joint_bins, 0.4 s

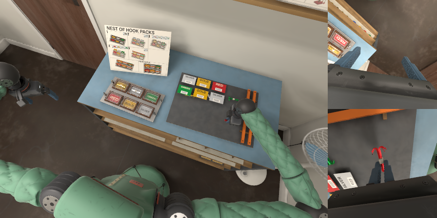R joints 106 84 -101 122 94 -93 -49, 580 -502 77, 0 0 -100, -100 5 0, 10. L joints 126 87 -91 130 116 -115 68, 445 468 292, 0 0 -100, -34 94 0, 110. Torso joints 467. Base. Camera 214 -148 1000, 37 5 -93, 17 -99 2

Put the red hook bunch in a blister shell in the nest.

133 101 130 140 138 130 171 20 128 128 128 128 128 128 128 255 127 128 128 128
